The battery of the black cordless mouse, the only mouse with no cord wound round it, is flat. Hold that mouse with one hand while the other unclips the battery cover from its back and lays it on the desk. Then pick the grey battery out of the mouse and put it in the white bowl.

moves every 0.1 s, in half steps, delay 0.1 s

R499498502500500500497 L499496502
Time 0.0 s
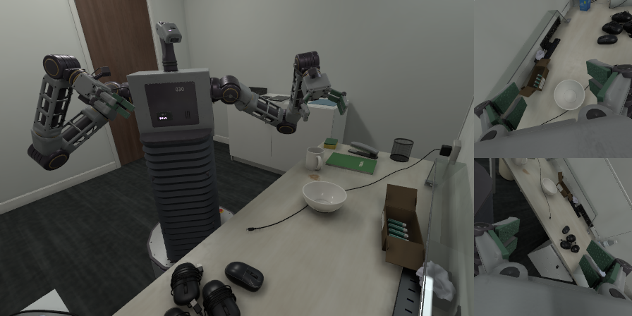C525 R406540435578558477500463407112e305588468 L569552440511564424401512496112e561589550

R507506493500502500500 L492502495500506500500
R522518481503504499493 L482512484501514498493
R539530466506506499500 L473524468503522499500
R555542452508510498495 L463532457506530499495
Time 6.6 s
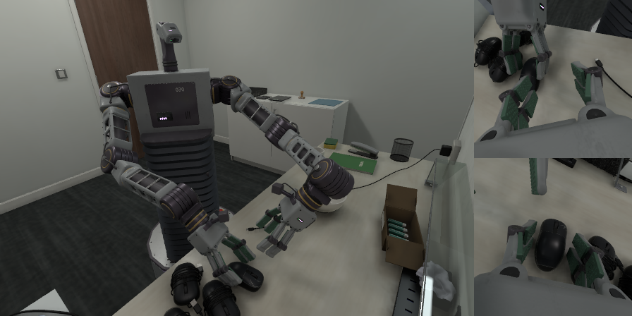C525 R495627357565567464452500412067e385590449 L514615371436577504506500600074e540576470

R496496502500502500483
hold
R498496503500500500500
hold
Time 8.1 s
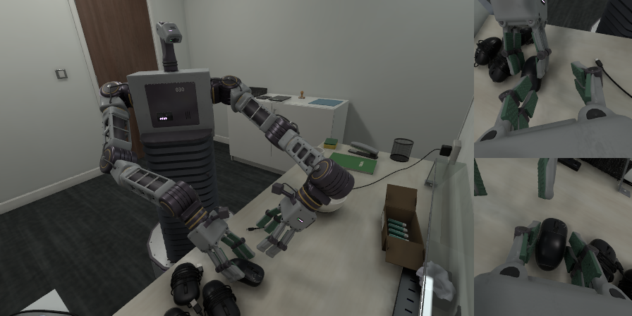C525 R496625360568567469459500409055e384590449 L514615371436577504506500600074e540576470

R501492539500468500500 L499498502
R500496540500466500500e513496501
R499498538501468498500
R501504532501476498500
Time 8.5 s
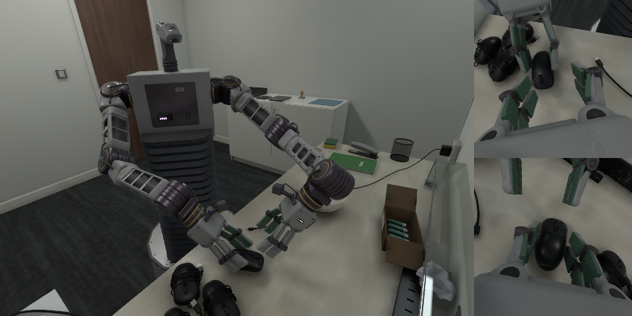C525 R496624367573567484479499402055e383590449 L514615371436577504506500600074e539576469

R499508521500484500500
R499510513500490500500
R497506508500494500511
R497502505
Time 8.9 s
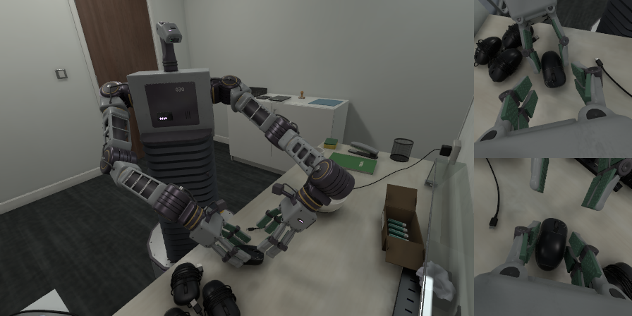C525 R497627372575566495493500400055e385590449 L514615371436577504506500600074e539576469

hold
hold
hold
R496484502
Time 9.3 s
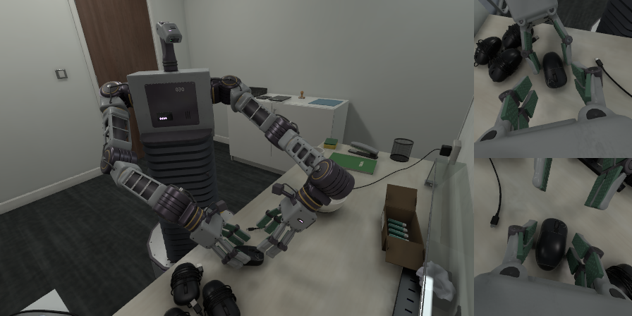C525 R496627372574567495494500400066e385590449 L514615371436577504506500600074e539576469

R493470503500500500497
R486454503
R481448504500498500495
R479452503
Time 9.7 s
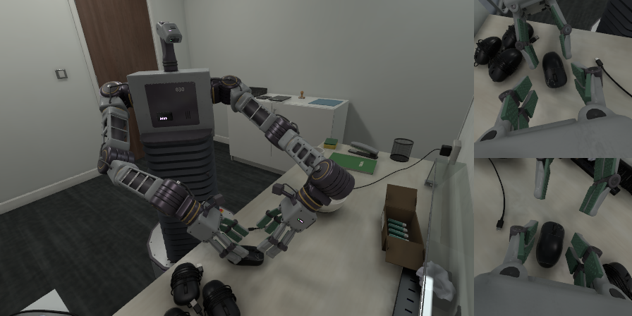C525 R494619372574567495494500400060e381589448 L514615371436577504506500600074e539576469

R481462504500500500500
R488478504
hold
L498496503
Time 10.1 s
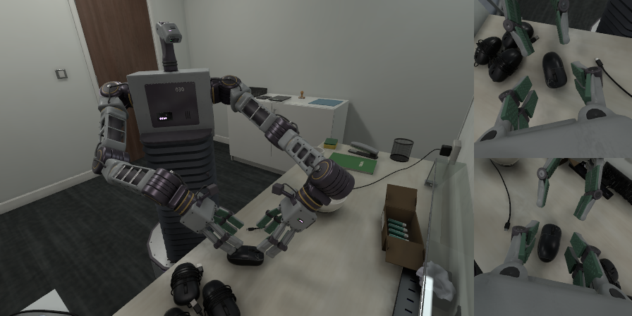C525 R492614372574567495494500400060e379589447 L514615371436577504506500600074e539576469

hold
hold
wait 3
L488508504
L480520506
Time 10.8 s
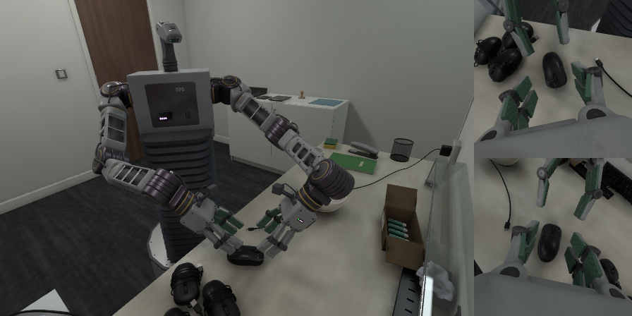C525 R492614372574567495494500400060e379589447 L514616371436577504506500600074e539576470

L472530506
R499496502 L473534504
R506494502499500497500 L478534505
R513494501 L486528503
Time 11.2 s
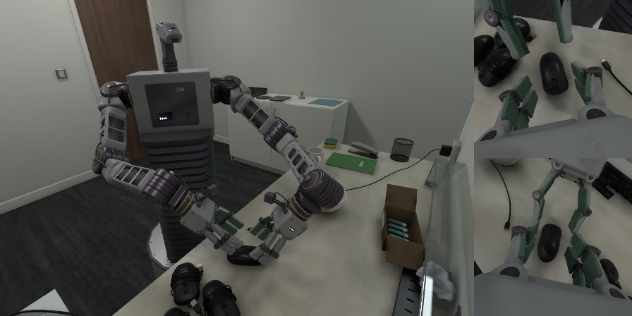C525 R493614372575566495494500400060e379589447 L508624372436577504506500600074e538580471

R518498502500500496500 L491522503
R518502502500500496500 L493514503500500500472
R509508501 L496506502
R502512501
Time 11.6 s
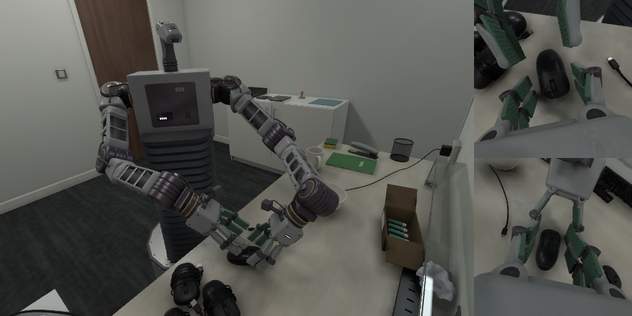C525 R496616372576565496494500400060e382588447 L507628372436576504506500600061e537581471

R499512502 L498500503
R501506503498500499500 L498502503
R499502502 L498504503
hold
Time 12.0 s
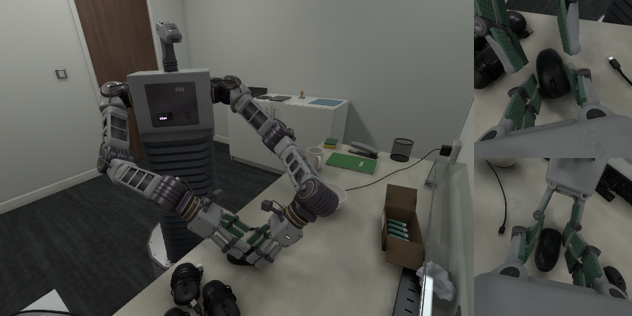C525 R497618372576564495494500400060e383589448 L507628372436576504506500600054e537581471

hold
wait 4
R498502503500500500486
R499508502
R499512502
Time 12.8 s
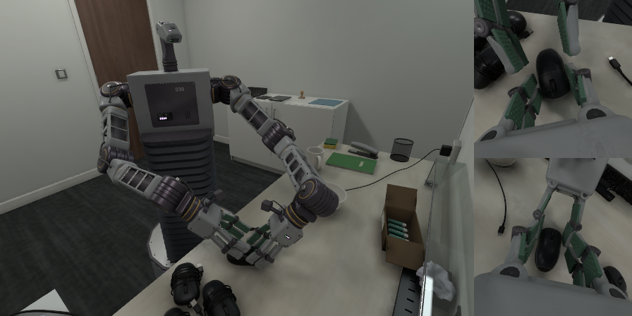C525 R497619372576564495494500400052e383589448 L507628372436576504506500600054e537581471

R499510502
R498508503
R497506501
R497502501
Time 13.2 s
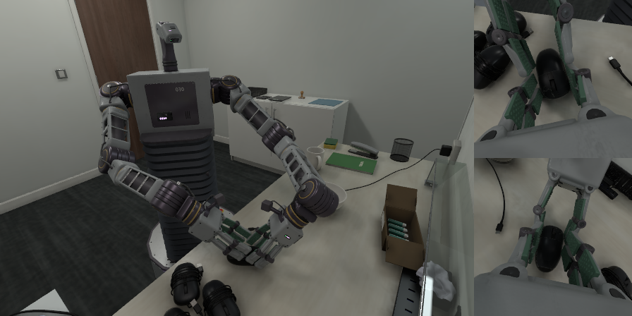C525 R497622372576564495494500400046e383590448 L507628372436576504506500600054e537581471

hold
hold
R497496501
R497492501
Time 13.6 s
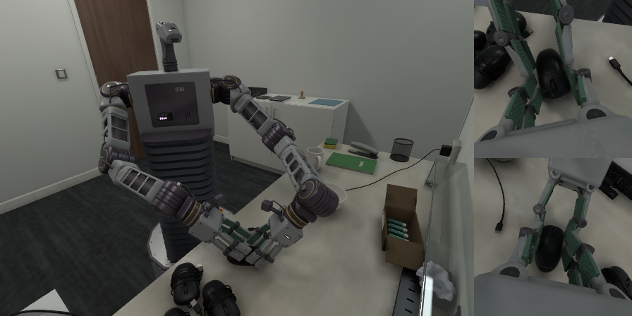C525 R497622372576564495494499400046e383590449 L507628372436576504506500600054e537581471

hold
hold
hold
R497494501500500500497
hold
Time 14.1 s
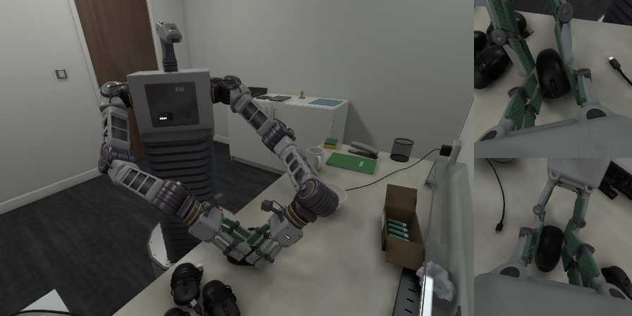C525 R497621372576564495494500400046e383589448 L507628372435576504506500600054e537581471

R498496503501500498494
R498498503
R498498503500500500494
hold
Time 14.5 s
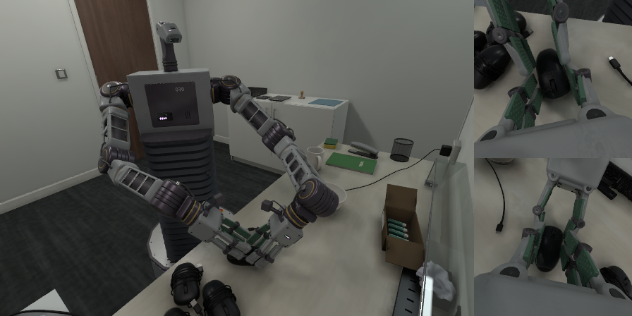C525 R497621372577564495494500400040e383589448 L507628372436576504506500600054e537581471

hold
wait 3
R499494502
R499490502
R498484503
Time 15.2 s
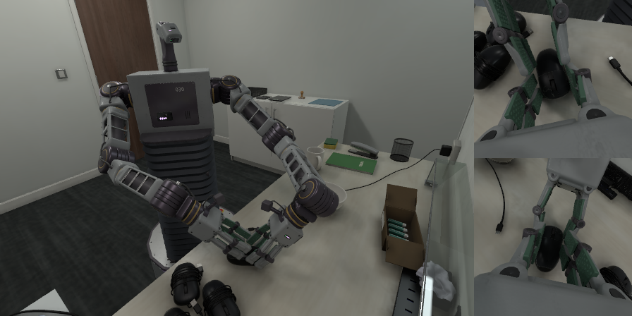C525 R497621372576564495494500400039e383589448 L507628372435576504506500600054e537581471

R498476503
R493472503
R489472502
R484472502e498498499
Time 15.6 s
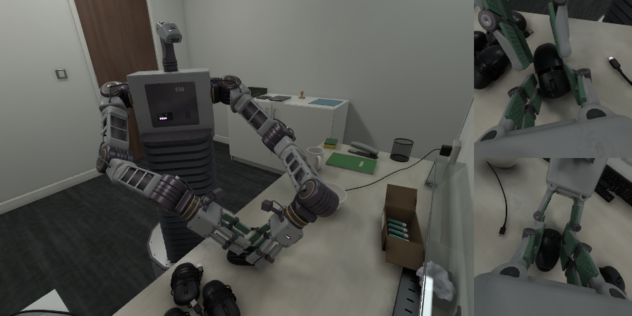C525 R496616372576564495494500400039e382589448 L507628372435576504506500600054e537581471

R483474501
R487484501
hold
hold
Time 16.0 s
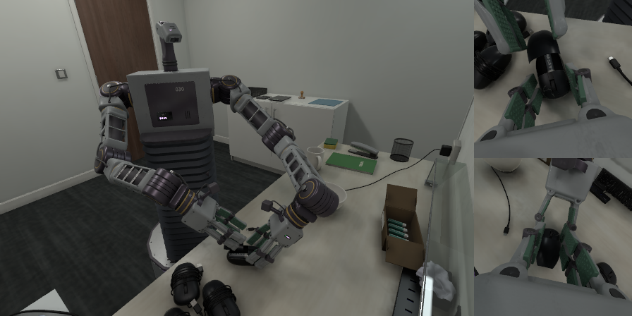C525 R494613372577564495494500400039e380589447 L507628372435576504506500600054e537581471

hold
hold
R485498516
R472502529
R465508544501500503500
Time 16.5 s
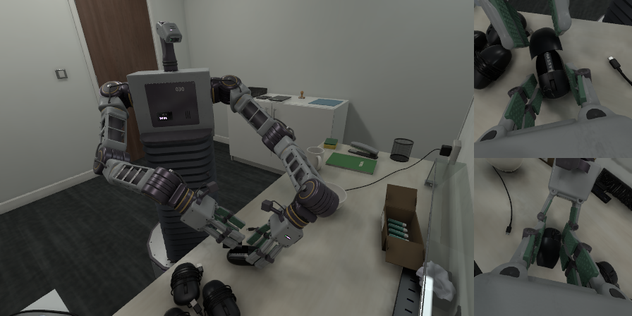C525 R491613375576564495494500400039e376592449 L507628372435576504506500600054e537581471

R469514556502498508500
R484524561501498513500
R501530560501498517500
R512538551502500516500
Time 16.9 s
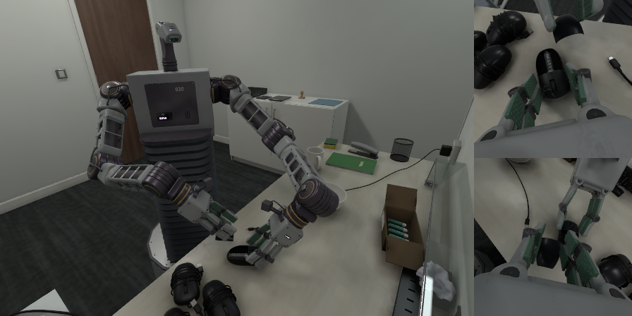C525 R488618387571571496494499400039e370598451 L507628372435576504506500600054e537581471

R515538536501500510500
R513536520e517510511
R508528510e515510510
R501518506e510508507
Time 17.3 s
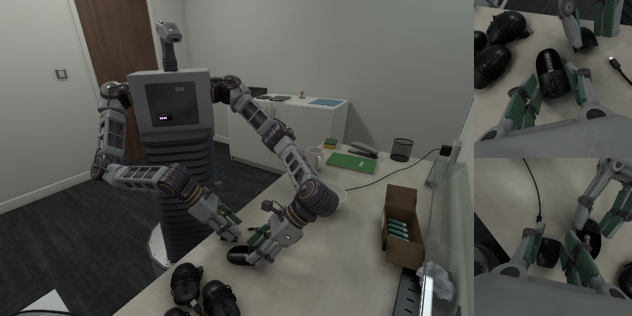C525 R491626392567574496494500400039e372600454 L507628372435576504506500600054e537581471

R499508502500500500517e506502502
R499504502
hold
hold
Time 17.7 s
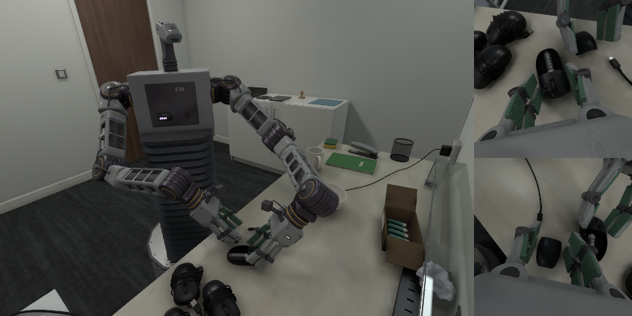C525 R491628392567574496494500400056e372600454 L507628372435576504506500600054e537581471

hold
hold
R494482501
R494466498499500497500
R497454491499500490500
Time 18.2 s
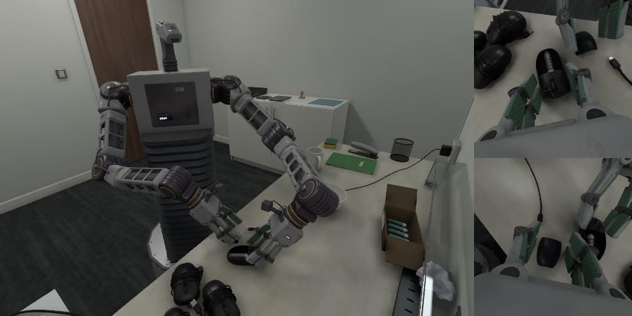C525 R490626392567574496494500400056e372600454 L507628372435576504506500600054e537581471

R499452483500500481500
R501456472498500473500
R507464464497500465500
R511470457499500461500
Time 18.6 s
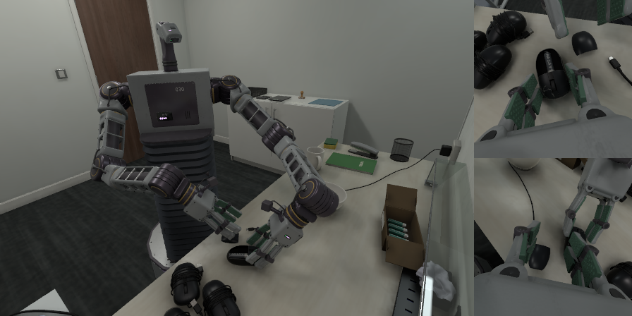C525 R491616386580559495494500400056e370601454 L507628372435576504506500600054e537581471

R515474450499500461500
R519482445497500465500
R518494447498502470500
R514506464499502480500
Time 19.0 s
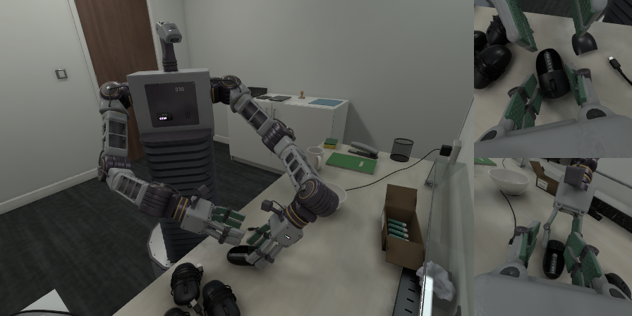C525 R495613375593537495495500400056e377600455 L507628372435576504506500600054e537581471

R509516482499502490500
R505518496498500496500
R500516500
hold
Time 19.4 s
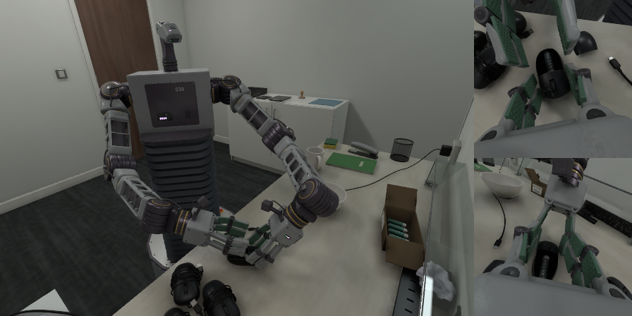C525 R497617372595532495495500400056e381600456 L507628372435576504506500600054e537581471

hold
hold
hold
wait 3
R499506497500500500460
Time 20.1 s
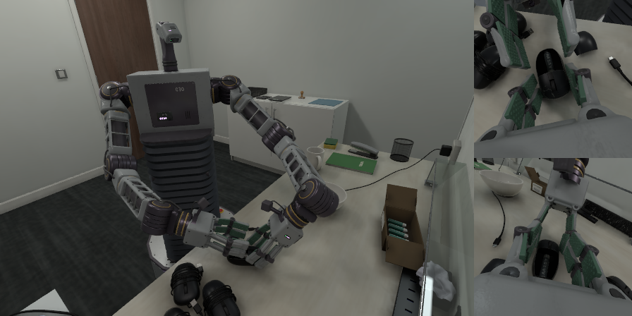C525 R497618372594532495495500400056e381600456 L507628372435576504506500600054e537581471

R500514496500500500460
R500516496500500500460
R500514496500500500464
R499508497
